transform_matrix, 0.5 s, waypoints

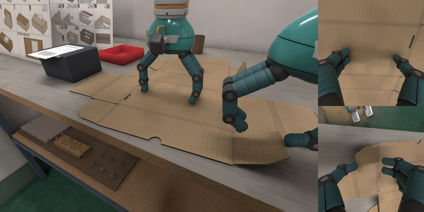R 350 -133 36, 5 16 -99, 32 93 16, 51, tips 0 -38 133, 12 30 131, -12 30 131. L 499 -9 18, 0 -1 -100, 34 94 -1, 101, tips 0 61 145, 12 -57 146, -12 -57 146. Base. Head 2 35. Camera 192 2 187, 82 3 -57, 4 -100 0
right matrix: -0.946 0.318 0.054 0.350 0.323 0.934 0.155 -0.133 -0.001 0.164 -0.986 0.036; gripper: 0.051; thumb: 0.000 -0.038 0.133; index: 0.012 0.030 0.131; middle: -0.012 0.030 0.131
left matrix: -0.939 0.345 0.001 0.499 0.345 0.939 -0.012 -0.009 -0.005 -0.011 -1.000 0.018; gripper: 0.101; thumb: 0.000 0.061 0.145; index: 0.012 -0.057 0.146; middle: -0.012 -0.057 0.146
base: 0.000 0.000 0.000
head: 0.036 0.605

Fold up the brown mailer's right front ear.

right matrix: -0.949 0.284 0.137 0.372 0.315 0.861 0.399 -0.069 -0.005 0.422 -0.907 0.039; gripper: 0.036; thumb: 0.000 -0.023 0.128; index: 0.012 0.030 0.130; middle: -0.012 0.030 0.130
left matrix: -0.936 0.353 -0.003 0.497 0.353 0.936 -0.004 -0.008 0.001 -0.004 -1.000 0.005; gripper: 0.097; thumb: 0.000 0.058 0.146; index: 0.012 -0.056 0.147; middle: -0.012 -0.057 0.147
